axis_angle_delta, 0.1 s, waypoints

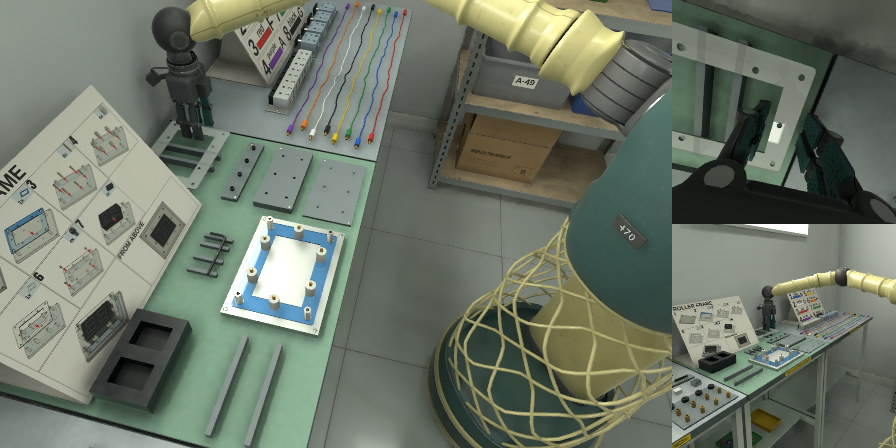R 826 -650 894, 0 0 -100, -54 -84 0, 45. Base. Camera 843 234 1568, -26 -57 -77, -94 34 6

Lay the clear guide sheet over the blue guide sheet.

position: 0.0 0.0 0.0; rotation: -0.92 0.08 -0.38 0.5; gripper: 2.0
base: 0.0 0.0 0.0
